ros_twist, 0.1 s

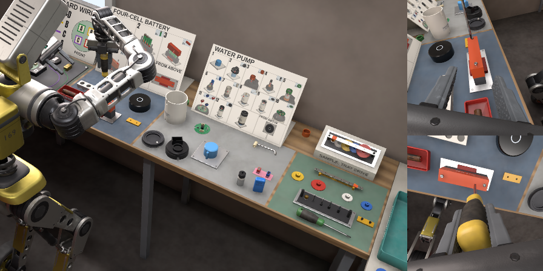R 440 -31 254, 0 0 -100, 51 -86 0, 29. L 425 160 166, 5 -90 -42, -92 12 -37, 50. Base. Camera -790 -1109 1381, 67 33 -67, 53 -84 11

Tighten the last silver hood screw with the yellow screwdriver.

right_twist: {linear: {x: -0.003, y: 0.064, z: 0.002}, angular: {x: -0.01, y: 0.00, z: 2.24}}
right_gripper: {position: 0.000}
left_twist: {linear: {x: 0.000, y: 0.000, z: 0.000}, angular: {x: 0.00, y: 0.00, z: 0.00}}
left_gripper: {position: 0.050}
cmd_vel: {linear: {x: 0.000, y: 0.000}, angular: {z: 0.00}}
